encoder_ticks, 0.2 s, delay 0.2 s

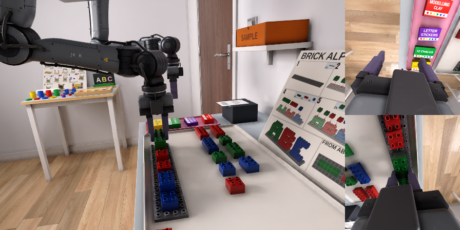R joints -25 -1 -10 108 38 -81 54, 267 -223 827, 0 0 -100, -99 -12 0, 30. L joints -15 6 -21 110 3 -94 19, 320 139 880, 0 0 -100, 0 -100 0, 94. Torso joints 587. Base. Camera 323 -821 1062, -2 96 -28, 100 0 -7
1764,2034,1932,3274,2476,1122,2668,30,1879,2117,1809,3298,2082,980,2262,94,587,0,0,2048

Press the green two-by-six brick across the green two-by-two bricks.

1762,2031,1937,3266,2468,1131,2671,16,1878,2118,1809,3303,2082,976,2262,94,585,0,0,2048
